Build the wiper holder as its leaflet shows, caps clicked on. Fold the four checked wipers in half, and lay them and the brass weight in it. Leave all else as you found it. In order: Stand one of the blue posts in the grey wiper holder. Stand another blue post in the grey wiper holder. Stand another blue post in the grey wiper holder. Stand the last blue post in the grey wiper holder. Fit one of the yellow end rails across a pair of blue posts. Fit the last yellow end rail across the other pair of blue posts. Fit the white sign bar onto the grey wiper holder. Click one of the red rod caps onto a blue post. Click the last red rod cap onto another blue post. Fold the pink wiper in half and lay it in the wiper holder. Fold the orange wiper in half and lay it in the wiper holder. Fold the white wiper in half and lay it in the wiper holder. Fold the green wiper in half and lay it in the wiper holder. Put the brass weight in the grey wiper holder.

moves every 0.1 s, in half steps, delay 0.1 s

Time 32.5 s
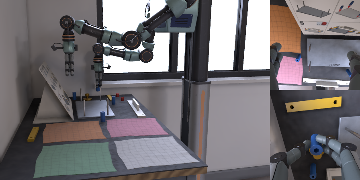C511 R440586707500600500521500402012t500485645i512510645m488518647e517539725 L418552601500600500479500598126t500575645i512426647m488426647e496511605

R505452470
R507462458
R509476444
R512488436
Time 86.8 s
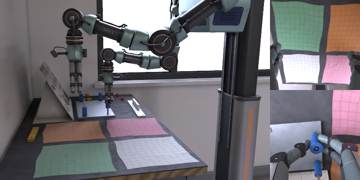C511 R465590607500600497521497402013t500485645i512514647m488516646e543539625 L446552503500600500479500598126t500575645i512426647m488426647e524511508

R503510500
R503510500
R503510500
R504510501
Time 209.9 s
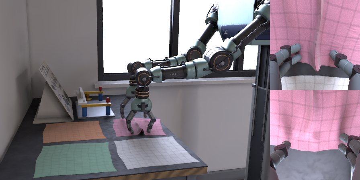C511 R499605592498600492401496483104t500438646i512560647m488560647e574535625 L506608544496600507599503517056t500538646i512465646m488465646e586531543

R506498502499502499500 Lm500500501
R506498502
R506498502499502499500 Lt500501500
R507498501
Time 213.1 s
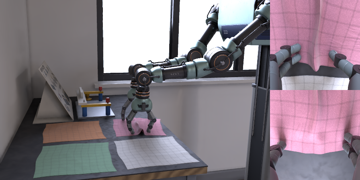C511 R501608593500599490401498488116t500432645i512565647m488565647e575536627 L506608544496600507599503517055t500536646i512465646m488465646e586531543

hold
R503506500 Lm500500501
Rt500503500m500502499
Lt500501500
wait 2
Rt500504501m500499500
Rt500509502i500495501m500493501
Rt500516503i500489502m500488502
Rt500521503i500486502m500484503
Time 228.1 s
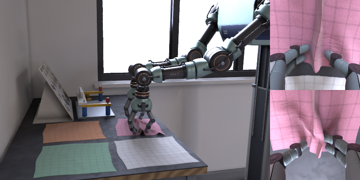C511 R501607593498599490401497488032t500477645i512522647m488528647e576536627 L506608544496600506599503517032t500527646i512482647m488473647e586531543

Rt500505500i500495500m500494499 Lt500494499i500505500m500506499
Rt500505500i500495500m500493499 Lt500494499i500505500m500507499
Rt500505500i500495500 Lt500494499i500505500
Rt500505500i500495500 Lt500495500i500505500
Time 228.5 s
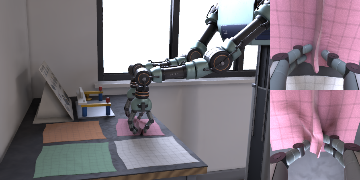C511 R501607593498599490401497488021t500483646i512517647m488525647e576537627 L506608544496600506599503517021t500520645i512488647m488476647e586531543

Rt500505500i500495500m500494500 Lt500496500i500505500m500506500
Rt500505500i500495500 Lt500496500i500505500
Rt500505500i500495500m500494500 Lt500495500i500505500m500506500
Rt500505500i500495500m500497499 Li500505500m500501499
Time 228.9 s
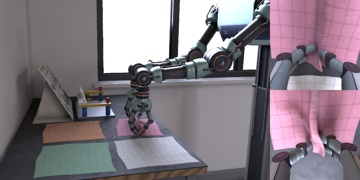C511 R501607593498599490401497488012t500488646i512511647m488523648e576537627 L506608544496600506599503517012t500515645i512493647m488478648e586531543

Rt500505500i500494500 Lt500495500i500506500
Rt500505500i500494500m500498499 Lt500495500
Rt500506499i500493499 Lt500495500
Rt500507500i500492499 Lt500494500
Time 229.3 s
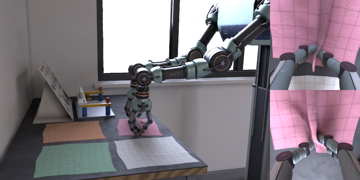C511 R501607593498599490401497488006t500492646i512508648m488523647e576537627 L506608544496600506599503517008t500511646i512495648m488478647e586531543

Rt500508496i500492496m500494498 Lt500493499i500504498
Rt500520489i500481491m500483495 Lt500497499i500505498m500501500
Rt500530479i500472484m500475490 Lt500486493i500515493m500511497
Rt500532478i500470483m500475490 Lt500475485i500524487m500520493
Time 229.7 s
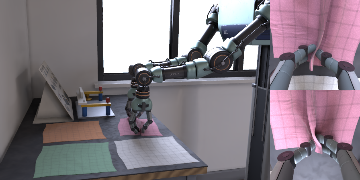C511 R501607593499599490401498488001t500495646i512508648m488517646e576537627 L506608544496600506599503517006t500510647i512494649m488479647e586531543

Rm500478491 Lt500468478i500530482m500524490
hold
Rm500484492 Lt500470480m500514494
hold
Lt500471481
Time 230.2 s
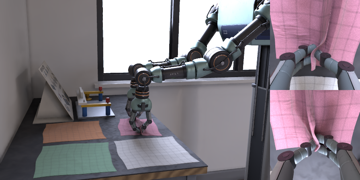C511 R501607593499599490401497488000t500496645i512508648m488511644e576536626 L506608545496600507598503517000t500506645i512495648m488491643e586531544

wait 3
R501494501 L504494498
R500486500 L504486498
R497474497m500484493 L501476499
R494466498m500485493 L499468499500500500500
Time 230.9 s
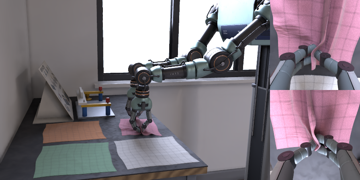C511 R501606592499599490401498488000t500496645i512508648m488510643e576537626 L506606545496600507598503517000t500506644i512495648m488491643e586531544

R494462498 L497462500501502499500
R493460499499498499500 L496460499
R491458498 L494458498504502498500
R490460499500498497500 L496460499504502498500
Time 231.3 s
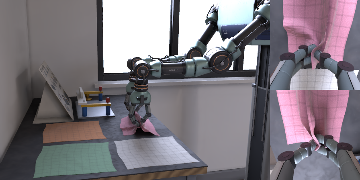C511 R499599592499599489401498487000t500496645i512508648m488510643e575536626 L505599545497600507599502516000t500505644i512495648m488491643e586531544

R491460498500498497500 L494458498504502498500
R493460499498498496500 L496458499504502498500
R492458501 L497458497504502498500
R492460501499498499500 L499460499
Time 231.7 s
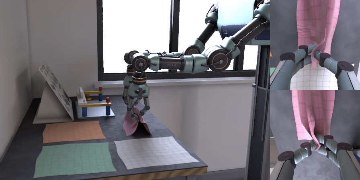C511 R497591591502599488401500486000t500496645i512508648m488510643e572533625 L503591544498599511599500515000t500505644i512495648m488491643e584529543

R493460499497498500500 L499458499503500500500
R493460499497498500500 L497460500504498501500
R494458500497498500500 L499460499
R494458500497496500500 L499460499503498500500
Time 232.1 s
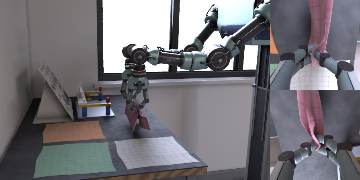C511 R495583591502599487401500485000t500496645i512508648m488510643e569531625 L502583544498599513599500515000t500505644i512495648m488491643e583528543

R494458500 L499458499503496500500
R494458500497498497500 L499458499503496500500
R494460500497498497500 L499460499503498500500
R494462500497498500500 L499460499503498500500
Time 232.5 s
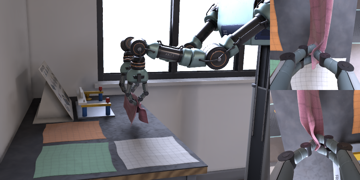C511 R493575591503599485401500483000t500496645i512508648m488510643e567529625 L502575544498599515598499517000t500505644i512495648m488491643e582527542

R493460499497498500500 L499460499503498500500
R496460499497498500500 L499460499501498501500
R494458500497496500500 L499460499501498501500
R494460500497496500500 L499460501503498500500
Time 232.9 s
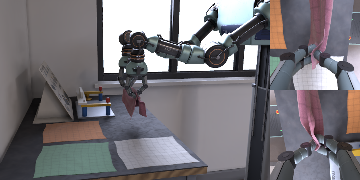C511 R491567590503599483402500482000t500496645i512508648m488510643e564526625 L501568544497599517598500519000t500505644i512495648m488491643e581525541

R494462500 L497460500504498501500
R496464499497498497500 L499464499503498500500
R497472500 L501472499501498501500
R497478500 L501478501501498501500
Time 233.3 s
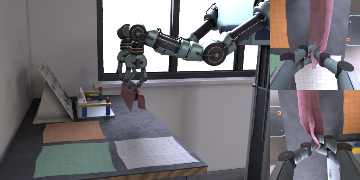C511 R490560590504598481402500479000t500496645i512508648m488510643e562523625 L500560544497598519598499520000t500505644i512495648m488491643e579523541

R501488501499500501500 L501488501
hold
hold
hold
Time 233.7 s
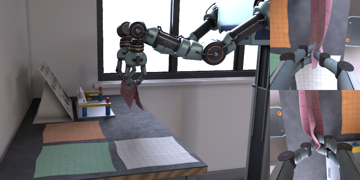C511 R490558590504598481402500479000t500496645i512508648m488510643e561522625 L499558544496598519598500521000t500505644i512495648m488491643e578522540

hold
hold
hold
hold
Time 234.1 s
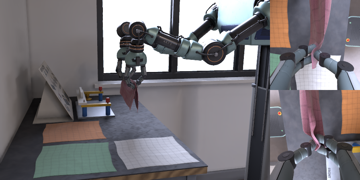C511 R490558590504598481402500479000t500496645i512508648m488510643e561522625 L499558544496598519598500521000t500505644i512495648m488491643e578522540

hold
hold
hold
hold
